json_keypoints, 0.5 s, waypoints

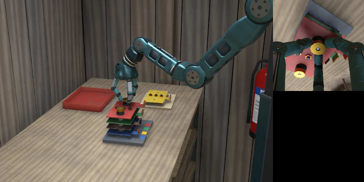R 323 -478 983, 0 1 -100, -75 67 0, 28, tips 0 -24 151, 19 11 152, -18 11 151. Base. Camera 1003 840 1555, -45 -82 -34, -87 49 0
{"arm": {"points": [322.2, -478.7, 1103.4, 340.4, -493.6, 983.3, 304.7, -461.7, 983.5], "thumb": [0.0, -23.6, 151.2], "index": [19.1, 11.0, 151.5], "middle": [-18.3, 10.6, 151.4]}, "base": [0.0, 0.0, 0.000]}

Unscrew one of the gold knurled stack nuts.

{"arm": {"points": [323.5, -477.4, 1102.3, 336.8, -481.9, 982.3, 309.9, -472.9, 982.3], "thumb": [0.0, -14.5, 148.2], "index": [6.6, 4.2, 145.3], "middle": [-6.6, 3.6, 146.0]}, "base": [0.0, 0.0, 0.001]}
